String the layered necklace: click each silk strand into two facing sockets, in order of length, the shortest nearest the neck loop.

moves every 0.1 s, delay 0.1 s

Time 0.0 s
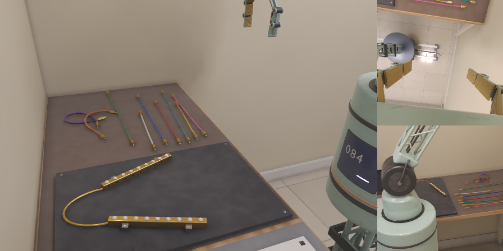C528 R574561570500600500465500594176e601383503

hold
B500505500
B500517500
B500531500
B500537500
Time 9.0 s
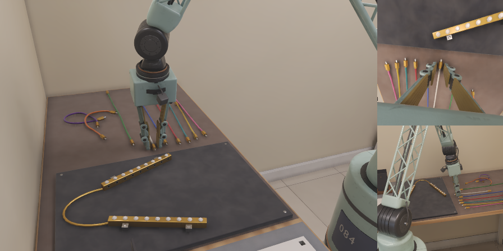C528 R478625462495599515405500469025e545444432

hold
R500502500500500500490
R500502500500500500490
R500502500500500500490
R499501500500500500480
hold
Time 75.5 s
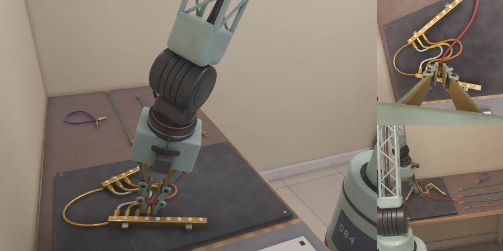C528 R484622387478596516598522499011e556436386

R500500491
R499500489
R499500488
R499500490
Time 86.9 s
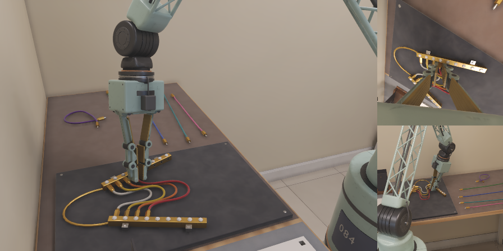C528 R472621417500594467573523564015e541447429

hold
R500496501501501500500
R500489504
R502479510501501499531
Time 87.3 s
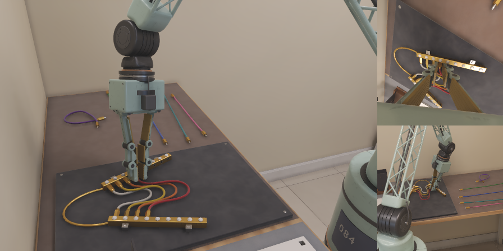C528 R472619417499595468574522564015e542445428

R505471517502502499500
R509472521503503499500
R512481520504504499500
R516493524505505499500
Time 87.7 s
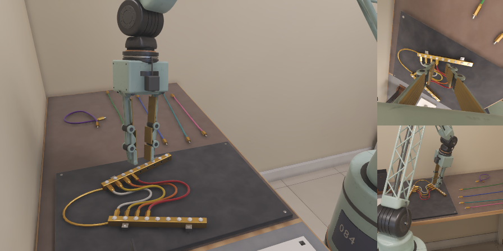C528 R475610424499596471576520562045e549440429

R525498533507506499500
R532499542508507499500
R536499545508507498500
R536499547509507498500
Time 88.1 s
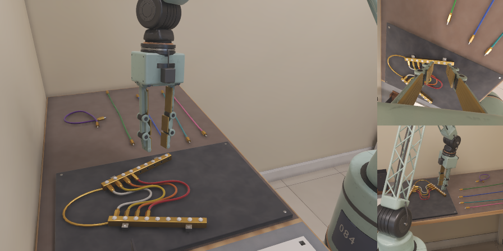C528 R487609441497598480582514555046e560434433

R537500548510507498500
R537500547510508498500
R537500547510508497500
R537499547510507497500
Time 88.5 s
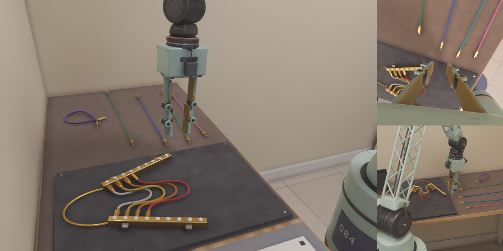C528 R501608460496599491588508547046e570430438

R537499547510507497500
R536500545509507498500
R531500540509507498500
R524500530508505498500
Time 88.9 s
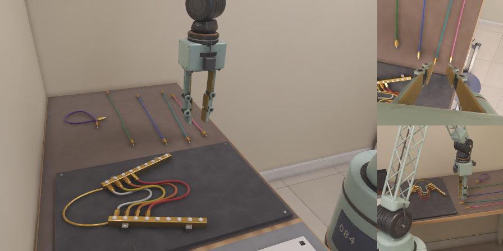C528 R515608479496600501592503538046e578428443

R514499518506503498500
R507500510
R503501503502501498500
hold
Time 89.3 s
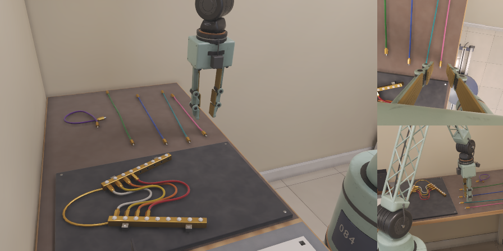C528 R519608484497600506593501536046e580427443

hold
hold
R500506501501500500479
R500514502503500500500
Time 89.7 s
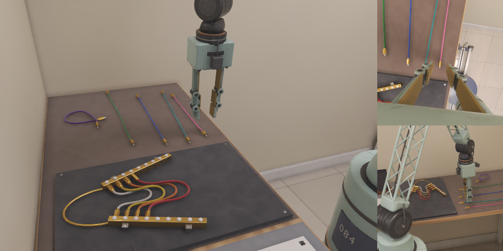C528 R519609484498600507593500536046e579427443

R500525503505500501500
R500531502507499502500
R500530502506499502500
R499524501
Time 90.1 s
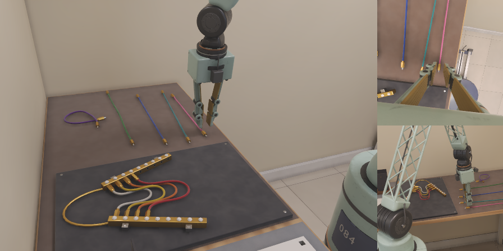C528 R519620485496599514593499536025e570432446

R500516502501500501500
R499513502
R500507501
hold
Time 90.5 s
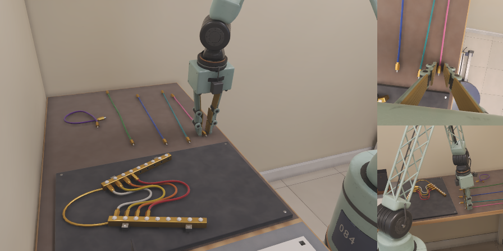C528 R519625485495599514593499536025e566435448

hold
hold
R500501500501500500475
hold
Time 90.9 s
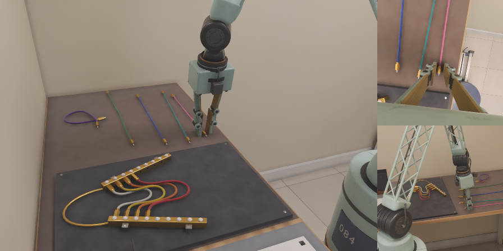C528 R519625485495599515593500536025e567435448

hold
hold
hold
hold
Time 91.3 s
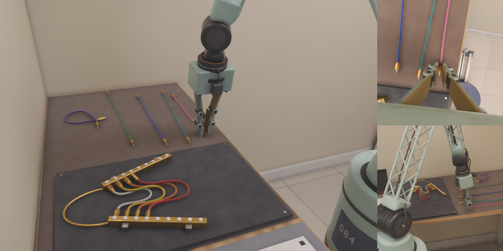C528 R519625485495599515593499536011e566435448

R500496500
R500489499
R502481490500501500500
R504477477500502501500
R506477462500502501500
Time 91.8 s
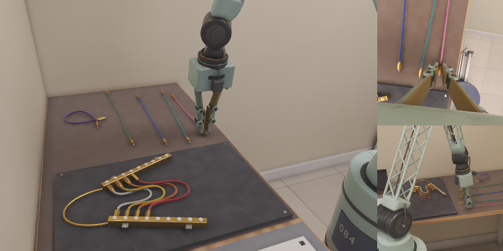C528 R519620483495599516594500535011e572430443

R508480451499502501500
R508483445498503501500
R509483443498503501500
R509484443497503501500
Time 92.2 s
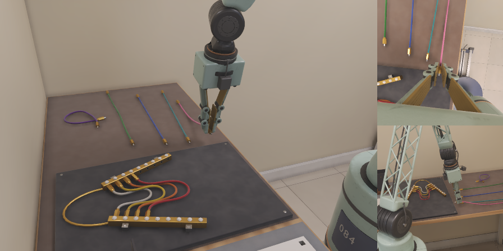C528 R523612463493598517595502531011e581423427

R508484442497503501500
R506485442497503502500
R507485442497503502500
R506485443497503502500
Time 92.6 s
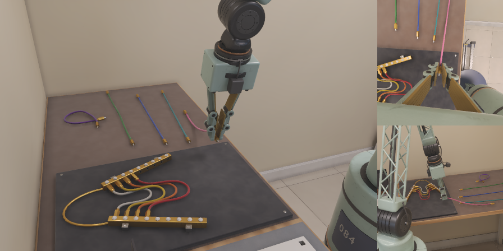C528 R526604440490598518596504527011e592418413

R505486443496503501500
R503487443496504501500
R502488444496504502500
R500489445496504502500
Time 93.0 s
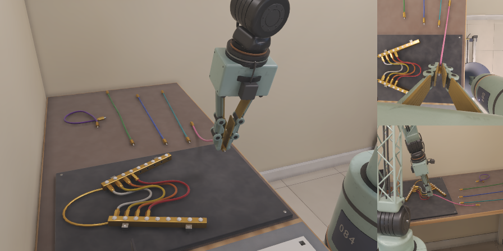C528 R528598418488598518597508522011e602415403

R498490446496504502500
R495492446496505502500
R491493444496505503500
R485496444496505503500
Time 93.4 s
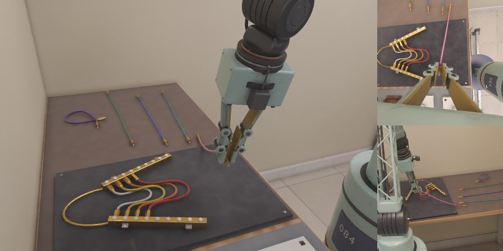C528 R528594396485597518598513515011e606414396

R474502451496505503500
R464511464496505503500
R455520483496505503500
R451525502497505504500
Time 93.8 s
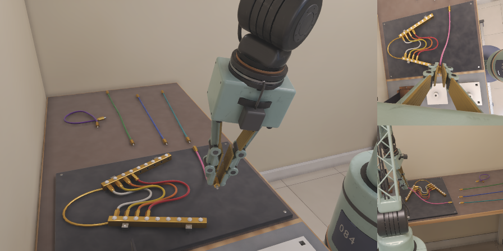C528 R517595378482597517598516508011e593418388

R451529518498504504500
R455528525499503504500
R462527526500502504500
R471525522500502504500
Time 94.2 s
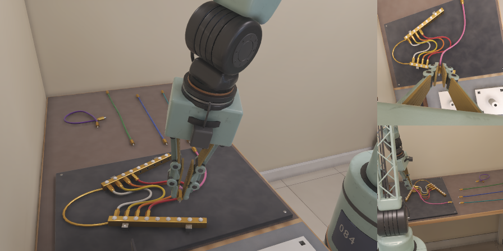C528 R498607384482597515598518501011e573426388

R482526514
R491526506
R497521501
R499513500501500501500
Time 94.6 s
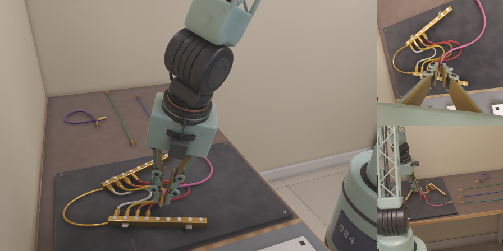C528 R492617389479597516598521500011e562432388

R500505500
hold
R500501500
hold
